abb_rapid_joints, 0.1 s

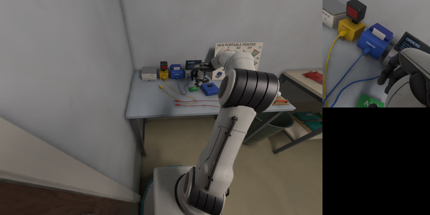R joints 23 24 82 19 59 -61, 723 -141 70, -2 17 -99, 99 16 1, 28, tips 23 32 154, 23 101 156, 9 62 106, -14 57 93, -30 55 85. Torso joints 346. Base. Camera 21 151 562, 68 -4 -73, -5 -100 0
MoveAbsJ [22.7,23.8,81.6,18.6,58.9,-61.0], vmax, fine, tool0;
g_MoveTo 28.2;
Set_thumb [23.3,32.0,154.3];
Set_index [23.3,100.9,156.3];
Set_middle [8.7,62.0,105.7];
Set_ring [-14.3,57.4,93.5];
Set_little [-30.1,55.4,84.7];
Set_torso [346.0];
Set_base [0.0,0.0,0.0];

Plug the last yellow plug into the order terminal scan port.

MoveAbsJ [23.7,25.4,81.1,19.5,61.7,-67.3], vmax, fine, tool0;
g_MoveTo 28.3;
Set_thumb [23.3,31.8,154.3];
Set_index [23.5,100.9,156.8];
Set_middle [8.7,62.1,105.8];
Set_ring [-14.5,57.6,92.6];
Set_little [-29.6,55.3,84.8];
